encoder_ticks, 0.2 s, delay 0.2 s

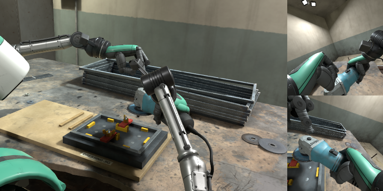R joints 94 45 -48 108 53 -86 69, 650 -140 148, 17 33 -93, 97 -24 9, 19, tips 17 30 121, 19 70 123, 4 58 121, -12 64 120, -28 69 109. L joints 128 37 -87 88 117 -29 4, 656 -51 266, 13 -63 -76, -62 55 -56, 0, tips 21 -44 80, 17 -48 125, 6 -44 74, -10 -40 66, -23 -38 60. Torso joints 75. Base. Camera 6 -509 500, 77 53 -35, 59 -80 7
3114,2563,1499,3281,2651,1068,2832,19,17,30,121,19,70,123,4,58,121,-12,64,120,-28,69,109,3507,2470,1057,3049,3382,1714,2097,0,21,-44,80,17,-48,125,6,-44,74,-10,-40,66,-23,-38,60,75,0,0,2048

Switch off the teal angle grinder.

3113,2568,1508,3287,2656,1073,2837,4,20,63,106,20,50,118,4,58,121,-12,64,120,-28,67,109,3566,2632,1043,3183,3342,1622,2121,0,21,-44,80,17,-49,125,6,-44,74,-10,-40,67,-23,-38,60,75,0,0,2048
